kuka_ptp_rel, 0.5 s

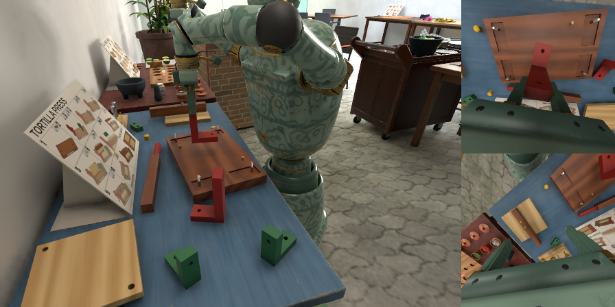R joints 151 55 -91 115 -104 142 -133, 373 -243 332, 0 0 -100, 57 82 0, 110. L joints 136 21 -104 102 148 -99 83, 473 53 195, 1 -1 -100, 39 92 0, 44. Torso joints 201. Base. Camera 731 788 483, -40 -76 -51, -88 48 -3

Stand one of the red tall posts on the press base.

R: PTP_REL {A1 -0.01, A2 0.07, A3 -0.08, A4 -0.04, A5 -0.05, A6 -0.01, A7 -0.12}
L: PTP_REL {A1 7.97, A2 21.67, A3 -6.02, A4 15.36, A5 1.71, A6 -2.87, A7 6.66}
L: GRIP(33.4)
